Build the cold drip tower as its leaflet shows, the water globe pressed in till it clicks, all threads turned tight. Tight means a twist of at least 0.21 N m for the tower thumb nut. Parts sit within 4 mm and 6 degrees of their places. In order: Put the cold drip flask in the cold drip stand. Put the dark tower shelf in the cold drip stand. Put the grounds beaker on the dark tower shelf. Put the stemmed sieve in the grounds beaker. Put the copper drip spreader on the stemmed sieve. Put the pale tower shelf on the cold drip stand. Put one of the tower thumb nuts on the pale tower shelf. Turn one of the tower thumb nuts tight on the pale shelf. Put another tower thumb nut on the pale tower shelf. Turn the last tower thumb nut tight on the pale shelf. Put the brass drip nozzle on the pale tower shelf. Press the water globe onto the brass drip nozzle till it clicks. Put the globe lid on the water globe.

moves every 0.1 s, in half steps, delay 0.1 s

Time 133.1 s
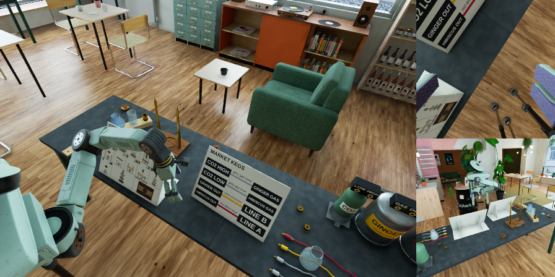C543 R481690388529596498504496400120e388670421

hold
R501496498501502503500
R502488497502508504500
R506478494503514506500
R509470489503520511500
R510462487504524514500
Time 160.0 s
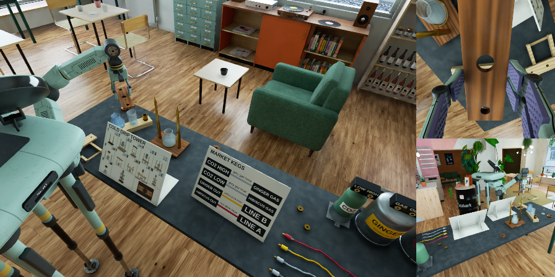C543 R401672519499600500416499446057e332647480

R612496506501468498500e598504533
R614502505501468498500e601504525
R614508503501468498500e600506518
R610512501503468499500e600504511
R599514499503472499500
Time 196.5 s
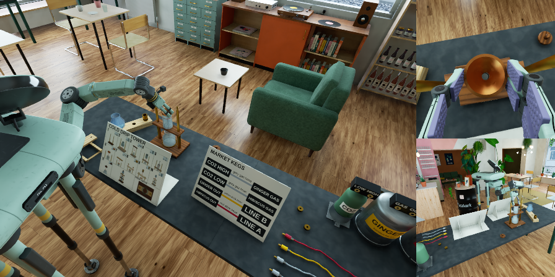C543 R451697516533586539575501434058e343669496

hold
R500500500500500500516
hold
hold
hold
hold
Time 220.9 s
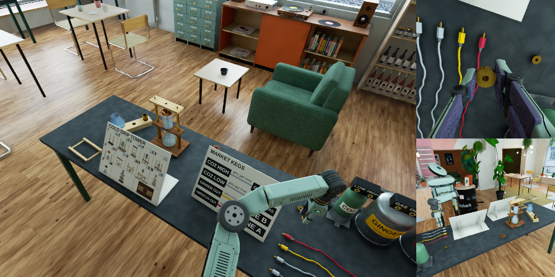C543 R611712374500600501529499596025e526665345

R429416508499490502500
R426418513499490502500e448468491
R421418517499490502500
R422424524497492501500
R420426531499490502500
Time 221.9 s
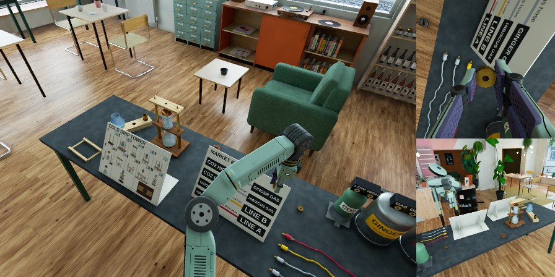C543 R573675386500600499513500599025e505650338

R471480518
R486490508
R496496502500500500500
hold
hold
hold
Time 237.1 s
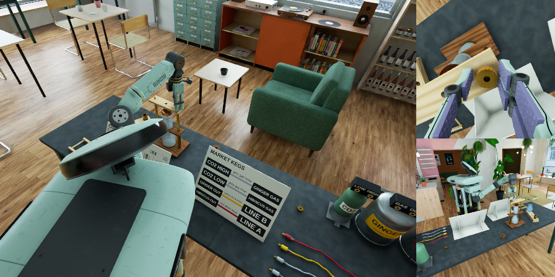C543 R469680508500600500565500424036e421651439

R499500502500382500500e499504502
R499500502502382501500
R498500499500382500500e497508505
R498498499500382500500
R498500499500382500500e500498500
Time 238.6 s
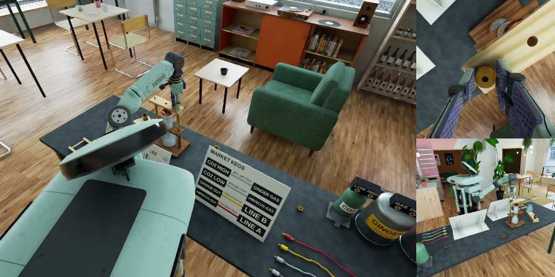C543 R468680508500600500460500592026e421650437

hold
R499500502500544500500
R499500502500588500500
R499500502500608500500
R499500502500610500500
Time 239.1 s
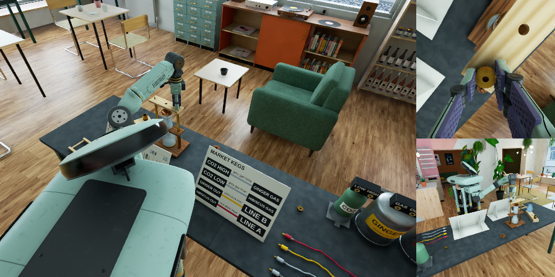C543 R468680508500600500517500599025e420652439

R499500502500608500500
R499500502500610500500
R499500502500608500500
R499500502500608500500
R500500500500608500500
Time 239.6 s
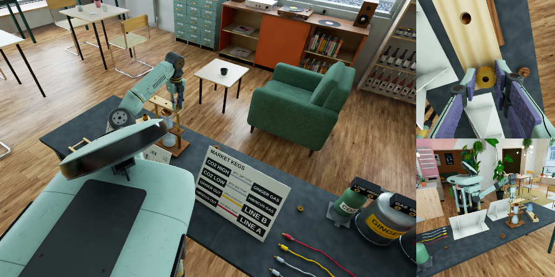C543 R468680508500600500587500549025e420657442

R500500500500608500500
R500500500500608500500
R500500500500608500500
R500500500500610500500e501502503
R500500500498610499500
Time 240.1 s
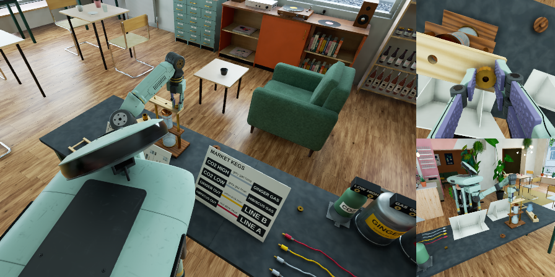C543 R469680508500600500585500447025e420660444

R500500500498608499500e501496498
R500500500500608500500
R500500500500610500500e499498497
R500500500498610499500
R500500500498610499500e501498498
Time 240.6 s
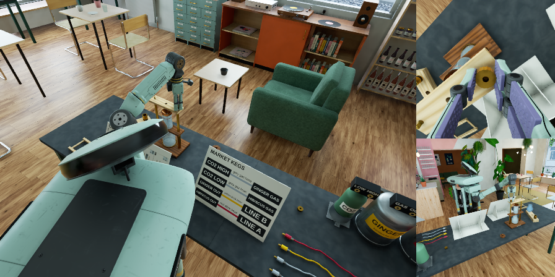C543 R469680508500600500514500401025e420660444

R497500501500610500500
R497500501500610500500e498496499
R497500501500610500500
R499500502500608500500e501496498
R499500502500610500500
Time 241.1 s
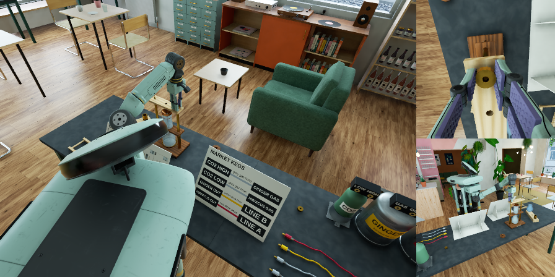C543 R469680507500600500426500433025e420660444

R499500502500610500500e501496498
R497500501500610500500
R499500502500608500500e501496498
R499500502500600500511
R499500502500562500500
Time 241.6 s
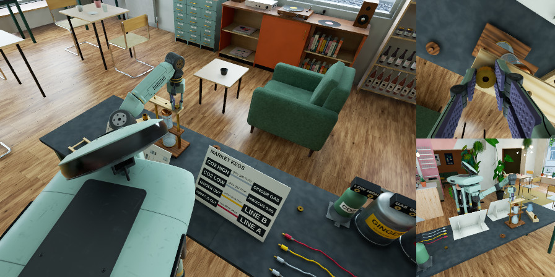C543 R468680507500600500402500522025e420660443

R499500502500516500500
R500500500500456500500e500488493
R503500499500410500500
R503500499500388500500
R502500501500386500500
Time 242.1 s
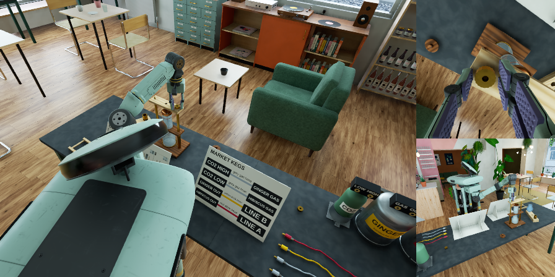C543 R469680508500600500402500480036e420657442

R499500502500384500500
R500498500500384500500
R500500500500384500500
R500500500500384500500
R499500502500384500500
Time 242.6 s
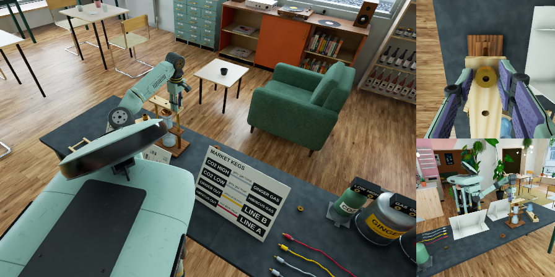C543 R469680508500600500468500405036e420653440

R499500502500384500500e503490495
R500500500500384500500
R502500501500384500500e500498500
R500498500500384500500e499502502
R499500502500384500500
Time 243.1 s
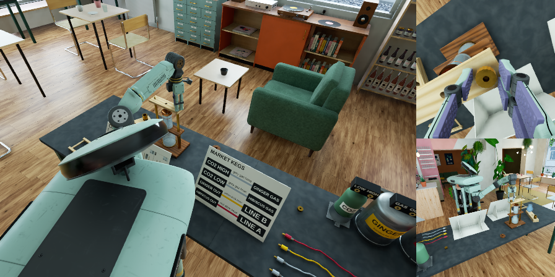C543 R469680508500600500566499425036e421651439

R499500502500384500500e499504502
R500500500499384502500
R500502500499382502500e500502500
R498500499502382501500e497500501
R498500499500386500500
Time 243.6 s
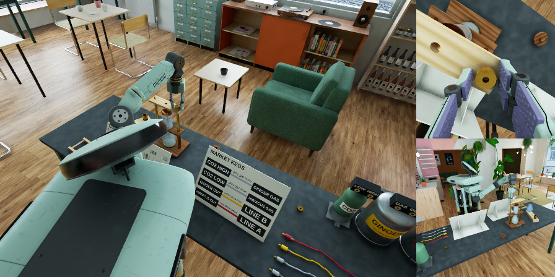C543 R468680508500600500598500519036e421651439

R498500499500384500500e499502502
R500500500500382500500
R500500500500384500500e498506503
R498498499500384500500
R501500498500382500500e501496498
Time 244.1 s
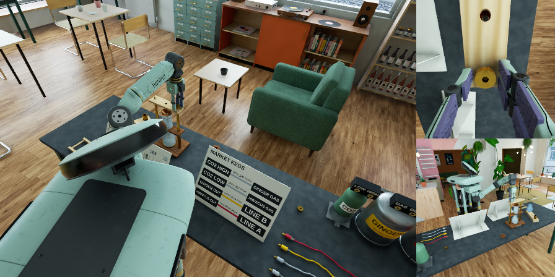C543 R468680508500600500533500594036e420651438

R501500498500382500500e500500500
R501500498500392500477
R498500499500428500500
R498500499500468500500
hold
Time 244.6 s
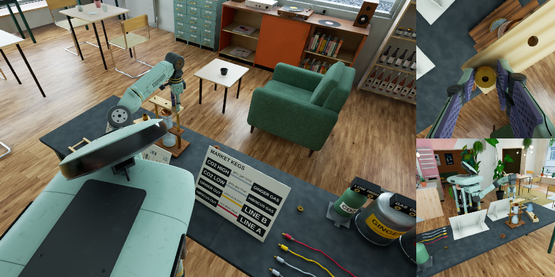C543 R468680508500600500460500592026e420650437

hold
hold
hold
R499500502500544500500
R501500503500586500500
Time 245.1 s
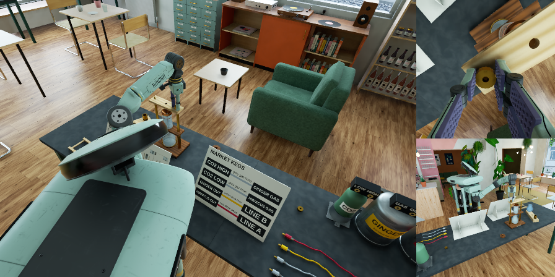C543 R468680508500600500469500595025e420650438

R501500503500608500500
R501500503500608500500
R501500503500608500500
R501500503500608500500
R502500501500608500500
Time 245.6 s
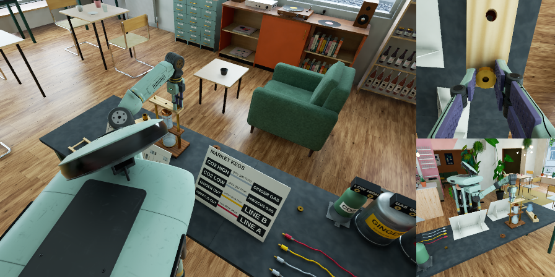C543 R468680508500600500561500580025e420655441

R500500500500608500500
R500500500500606500500
R500500500500606500500
R500500500500608500500
R500500500500608500500
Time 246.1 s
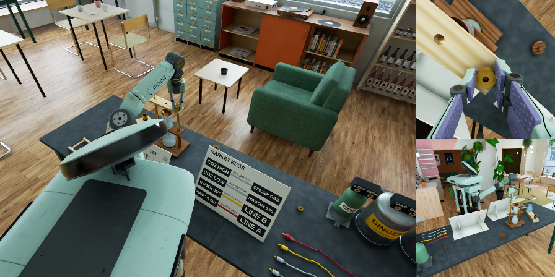C543 R468680508500600500600500495025e420659443

R500500500500608500500e501504503
R500500500500608500500
R500500500500608500500e500498500
R500500500498608499500
R498500499498610499500e501496498
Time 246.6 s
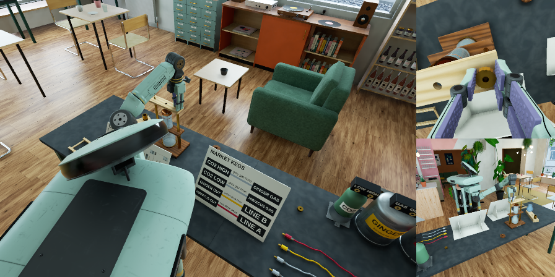C543 R469680508500600500554500416025e420660444

R498500499500610500500
R498498499500614500500e499496497
R497498501500612500500
R501498498500612500500e499494497
R498498499500612500500
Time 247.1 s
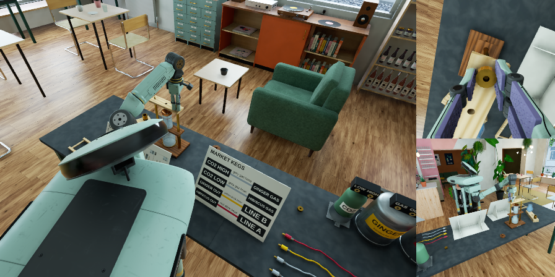C543 R469680508500600500460500408025e420660443

R497498501500610500500e501498498
R499498502500604500500
R501498498500568500500
R500498500500528500500
hold
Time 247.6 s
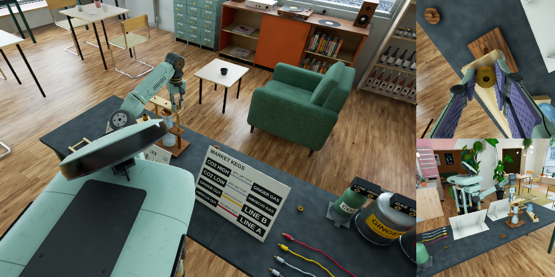C543 R469680507500600500412500453025e420660444

hold
R499498502502520501500e499490495
R499498502502536501500
R499498502500530500500
R498498503500514500500
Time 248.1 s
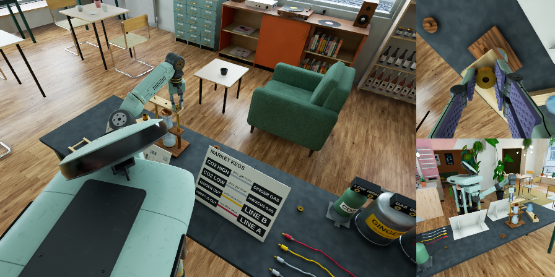C543 R469680507500600499405500468025e420660443

hold
hold
R499498502502502501515
hold
R501498503
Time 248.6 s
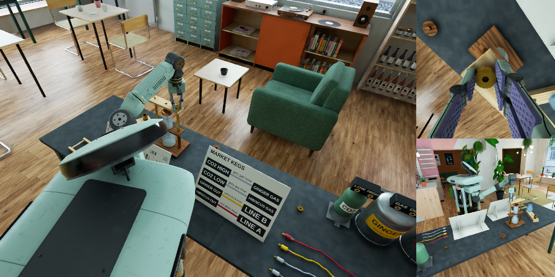C543 R468680507500600499405500469032e420659443

hold
hold
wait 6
R501500498
hold
hold
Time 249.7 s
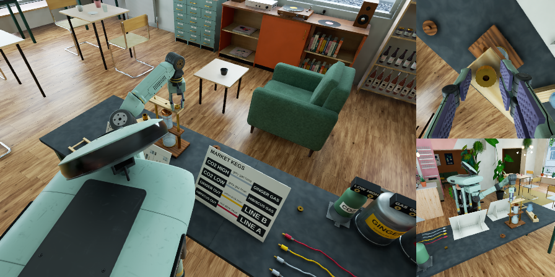C543 R469680507500600500405500470040e420659443

hold
R500484500e507482492
R500468500e514470487
R500462500e517466487
R500468500e516472488
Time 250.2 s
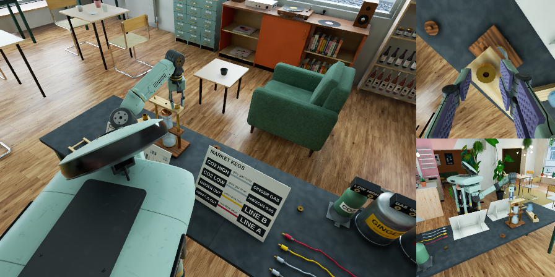C543 R469675507500600500405500470040e422655442

R500482500
hold
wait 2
B499499500
B498497499
B497494498
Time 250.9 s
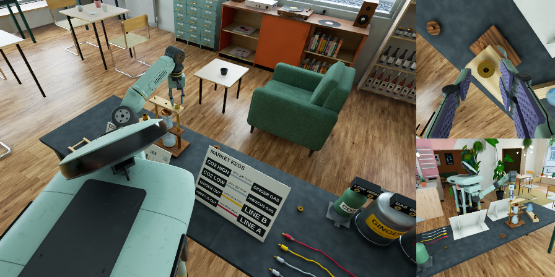C543 R469673507500600500405500470040e424653441

R500498500 B496491497
B494488496
B492485494
R501500498 B491482493
B489479492
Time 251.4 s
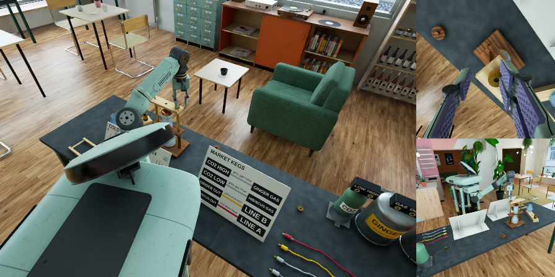C543 R477672503500600500404500471040e432652437

B488476492
B487473491
B485470490
B484469489
B483467488
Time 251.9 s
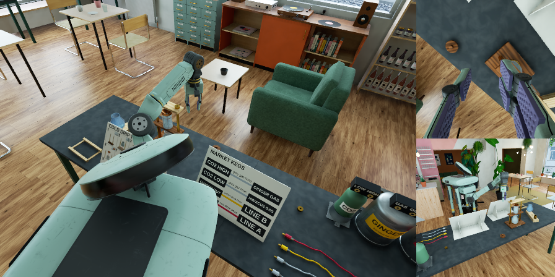C543 R495673492500600500403500474040e449653427

B482464487
B480461486
B479460486
B479460486
B478457485
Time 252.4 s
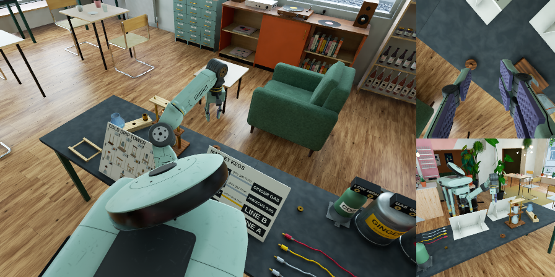C543 R521672476500600500402500479040e472652413

B477456485
B477455484
B476454483
B476453483
B476453484
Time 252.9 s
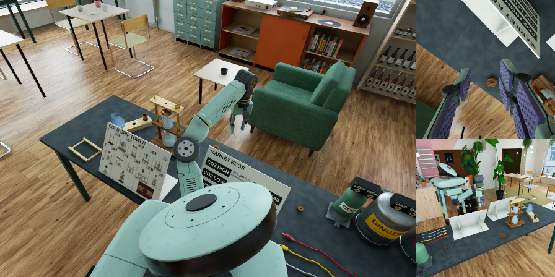C543 R550673455500600500401500485040e499653395

B476453484
B475453483
B475454483
B476453483
B476454484
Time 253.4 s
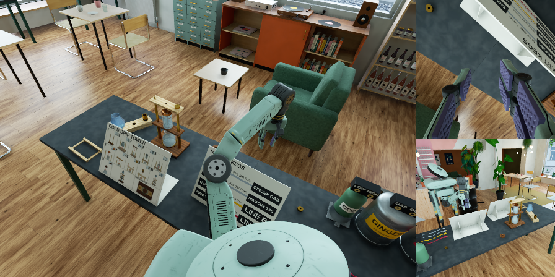C543 R580673431500600500400500491040e525652374

B477455484
B477455484
B478456485
B478458486
B479460486
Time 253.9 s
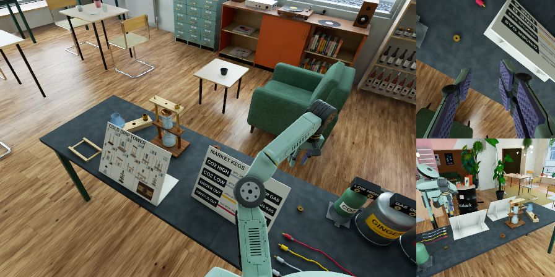C543 R607673407500600500400500496040e548652353

B480462486
B481464487
B483466488
B484467488
B485470489
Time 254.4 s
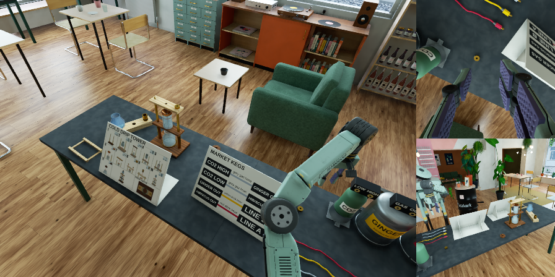C543 R628672386500600500400500501040e566652336

B486472490
B487475492
B489478492
B490482493
B492484494
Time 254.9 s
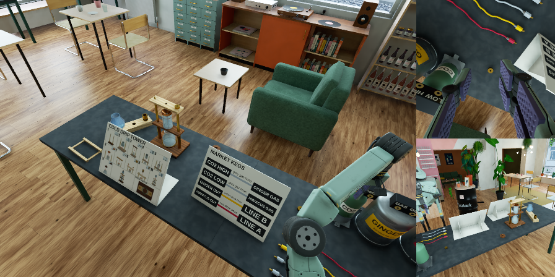C543 R642672371500600500400500505040e578652323

B493487496
B495490497
B497493498
hold
hold
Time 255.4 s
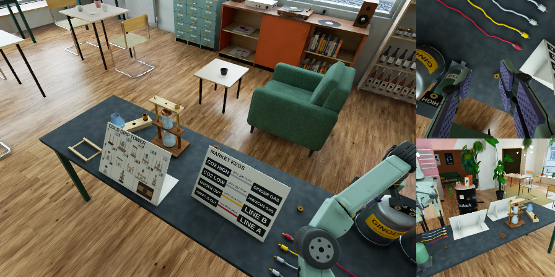C543 R647672365500600500400500506040e582652319

hold
hold
hold
R499512506500490500500
R497526514500476500510
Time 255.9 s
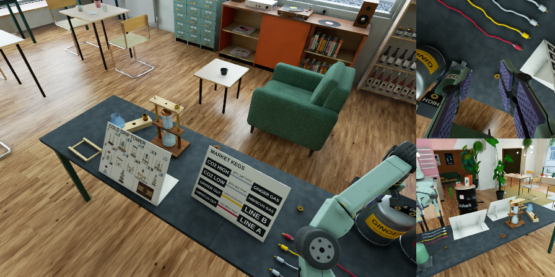C543 R647673365500600500400500505040e582653319

R492544526500460500500
R490556533500448500500
R487564539500440500500
R487572543500434500500
R488572546500432500500
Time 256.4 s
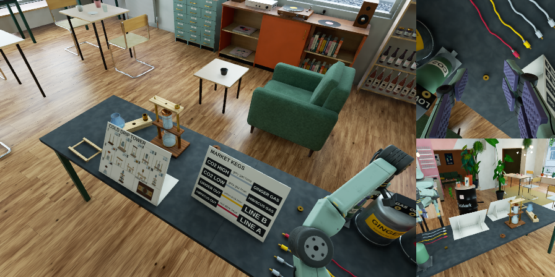C543 R645686372499600499407499464050e579658322

R488574546500430500500
R489572544503432499500
R489572544503432499500
R488574546502430501500
R489576547500430500500
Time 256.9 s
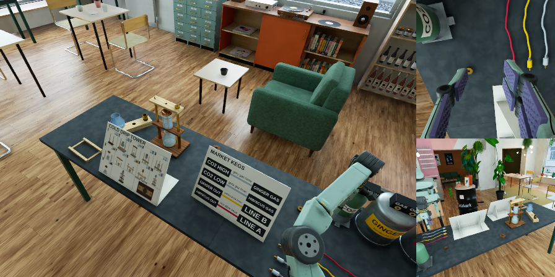C543 R642705384500600500446500416050e578666325

R490574545500432500500
R488576546503430499500
R489576544503430499500
R490574542502430501500
R490576542500430500500
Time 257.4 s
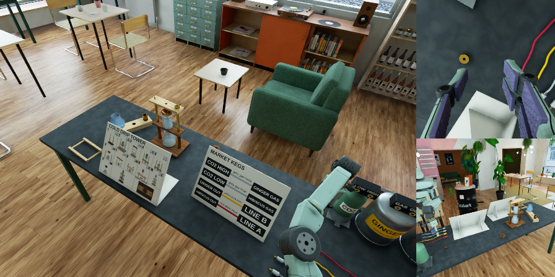C543 R639725396500600499506499400050e581676329

R489576540502432501500
R487578539502430501500
R488576537503432499500
R491570532503438499500
R491562527502446501500
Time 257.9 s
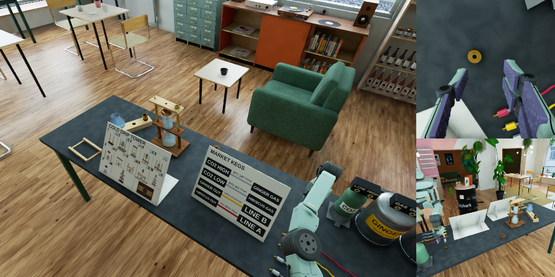C543 R636745406500600500563500422050e586686331

R495544518500462500500
R497530510500476500500
R497514505503488499500
hold
R500500500
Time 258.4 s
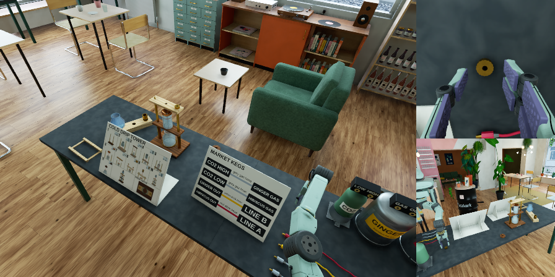C543 R634754409500600500581500441050e588690332

R501500498500500500500
hold
hold
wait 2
R501500503
hold
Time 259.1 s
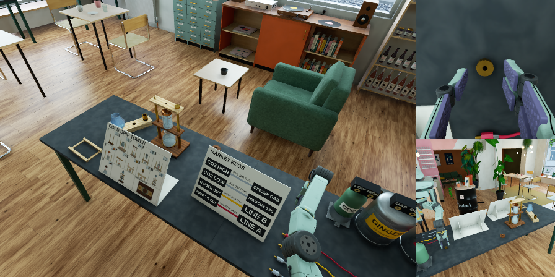C543 R634754409500600500581500441050e588690332

hold
hold
R498516499
R497534501500500500460
R499540502500500500460
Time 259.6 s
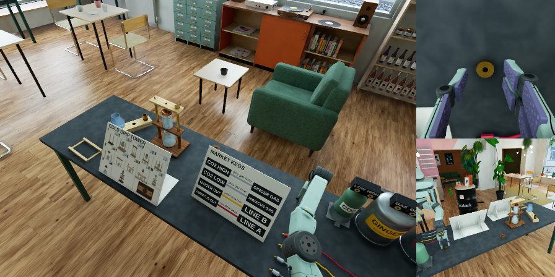C543 R634757409500600500581500441049e588692332

R500532500500500500460
R501518498500500500460
R500508500500500500464
hold
hold
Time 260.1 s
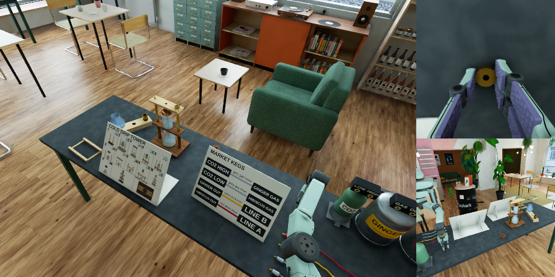C543 R634761409500600500581500441026e588694332

hold
hold
R501484498500498500500
R503464495500494500500
R507442483500480500500
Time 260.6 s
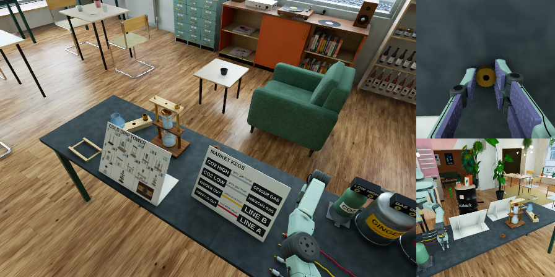C543 R635758409500600500582500442025e588692332

R513430468500466500500
R520418456500458500500
R525410448498452499500
R528410442497450501500
R528410440497450501500e488432481
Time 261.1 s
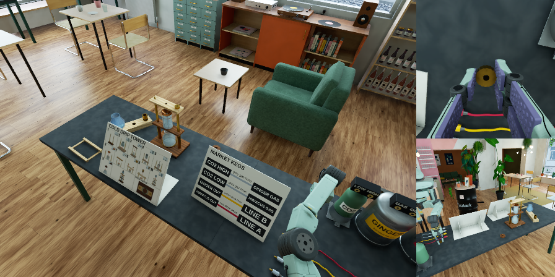C543 R640737398500600501597500477025e581678329

R528414440498452499500e490436481
R528414440498450499500
R531414437498450499500
R531416437497450501500e500460484
R530416435497450501500e501468487
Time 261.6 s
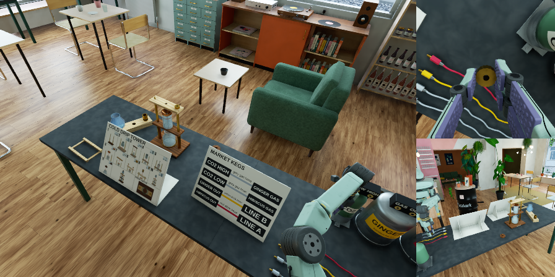C543 R648713380500600500597500525025e579664324

R530414435499450502500e504476489
R530418436500450500500e508470486
R531418433500450500500e512472486
R531420433498452499500e517472487
R531422433497452501500e521470484
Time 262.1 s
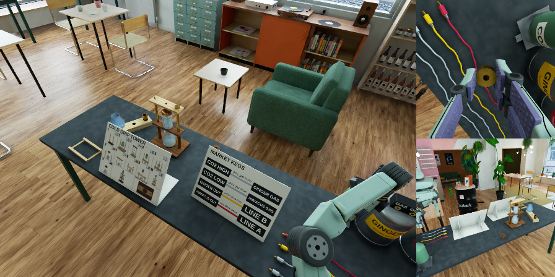C543 R657691363500600500576500565025e580656320

R531422433497450501500e524474486
R531426433500450500500e525472484
R530434436500454500500e523470481
R524446447500464500500e522476485
R517460462498474499500e518490492
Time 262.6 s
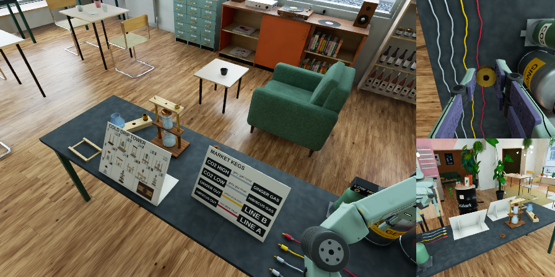C543 R664675347500600501546499589025e586648316

R513472473497482501500e516498496
R505488487499490502500e509502500
R503496495e503500499
hold
R500500500
